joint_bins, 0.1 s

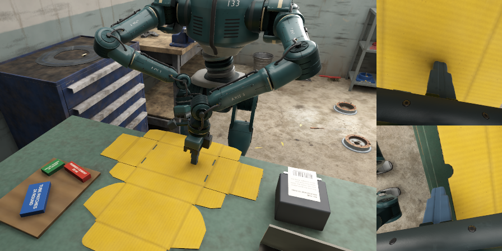R joints 78 22 -129 124 27 -60 36, 298 -37 -1, 30 24 -92, 95 -2 31, 0. L joints 82 19 -113 85 86 -59 -23, 456 47 16, 0 -9 -100, -100 2 0, 0. Torso joints 454. Base. Camera 1086 275 592, -78 -31 -55, -37 93 0

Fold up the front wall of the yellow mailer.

128 132 130 128 128 131 123 0 128 128 128 128 128 128 128 0 128 128 128 128
